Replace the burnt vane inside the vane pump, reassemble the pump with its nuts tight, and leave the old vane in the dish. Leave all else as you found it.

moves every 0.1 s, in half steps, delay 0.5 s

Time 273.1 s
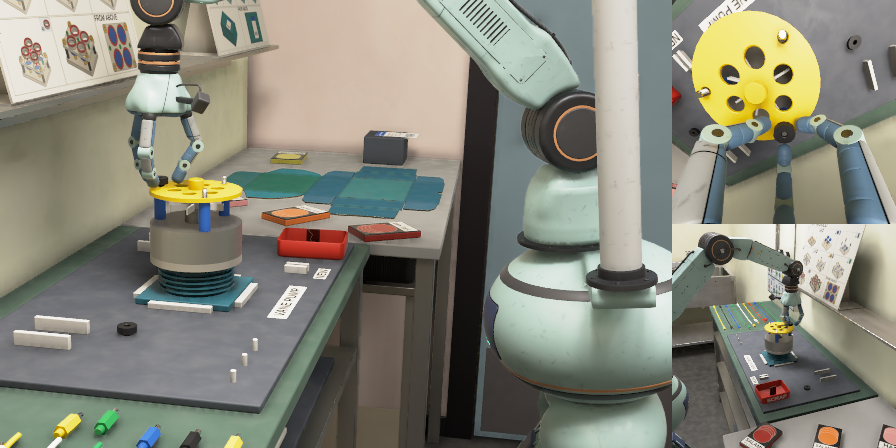C513 R437564591500600500409500457034t500475647i521512646m479513647e521477597

R500500500500388500500
R500500500500388500500
R500500500502388499500
R500500500502388499500
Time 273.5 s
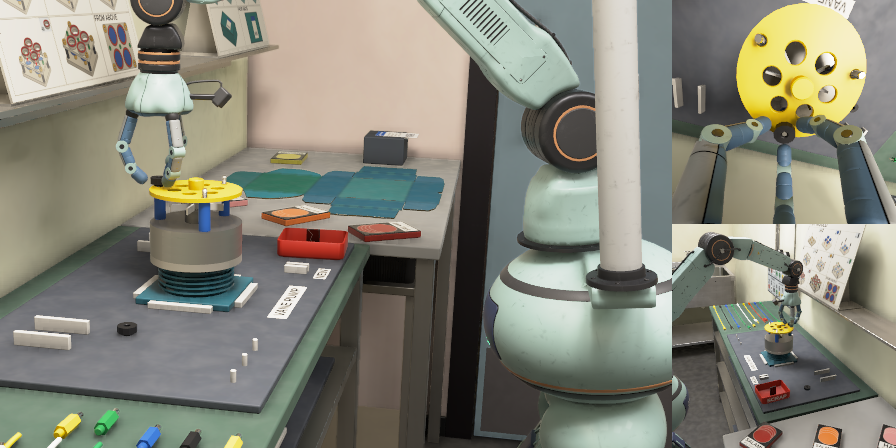C513 R437564591500600500481500402034t500475647i521513646m478513647e521477596

R500500500500388500500
R500498500500394500500
R500498500500434500500
R500500500500478500500
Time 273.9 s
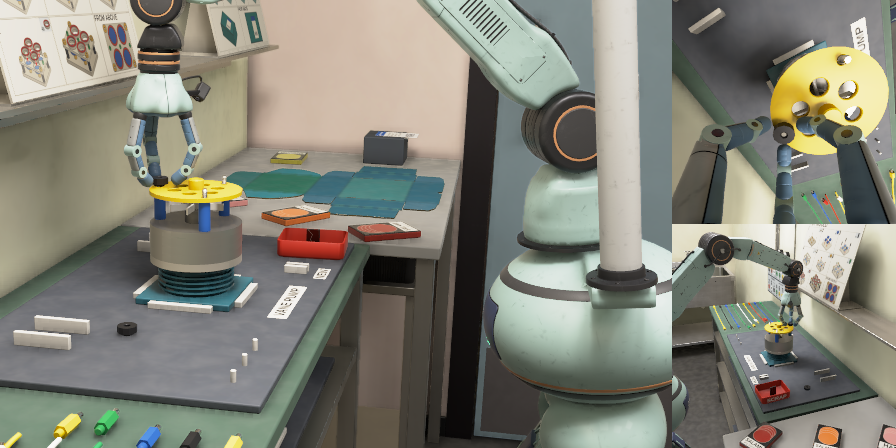C513 R437564591500600500552500414034t500475647i521513646m478513647e521477597

hold
hold
Rt500505500i497498500m504497500
hold
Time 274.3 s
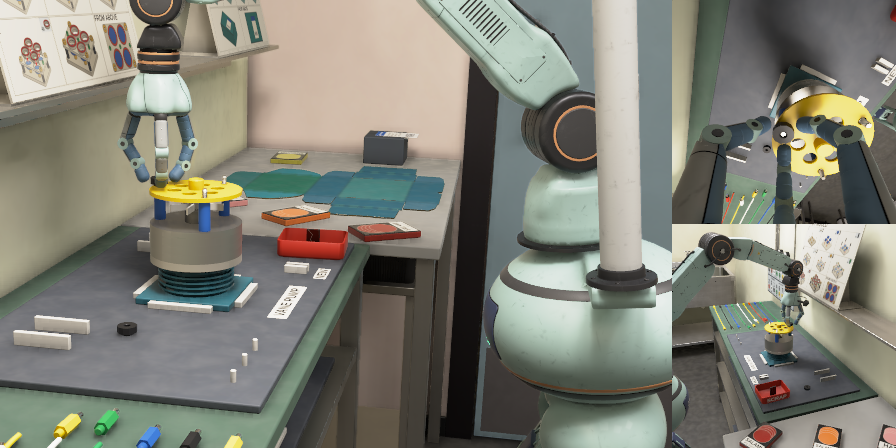C513 R437564591500600500599500486034t500475647i521513646m478513647e520477596

Rt500505500i497498500m504497500
R500500500500502500500t500505500i496498500m504498500
R500500500500506500500t500501500i496498500m504498500
R500502500500518500500i496498500m501500500
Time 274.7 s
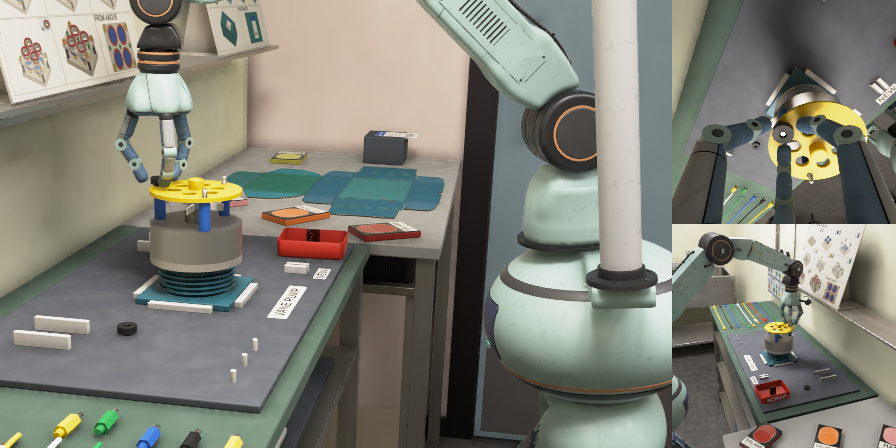C513 R437564591500600500599500490034t500475647i521513646m479513647e520477597

R500502500500556500500t500499499i496498500
R500500500500596500500t500506498i495497498m506496497
R500500500498616501500t500512495i490494494m513491493
R499500498498620501500t500515494i484491490m518489490
